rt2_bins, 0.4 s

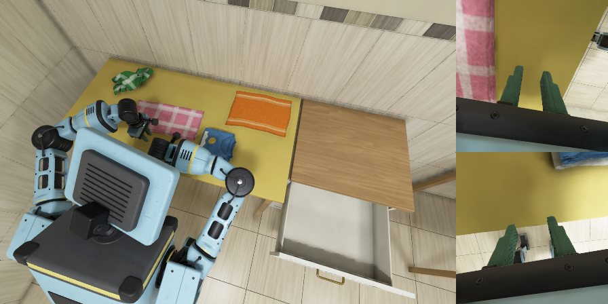R 473 -32 931, 21 -1 -98, 8 -100 2, 44. L 557 163 922, 0 0 -100, -100 1 0, 26. Base. Camera 187 -356 1787, 41 12 -90, 27 -96 -1

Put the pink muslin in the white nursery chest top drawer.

0 128 128 128 128 128 128 154 128 128 128 128 128 128 194 195 180 128
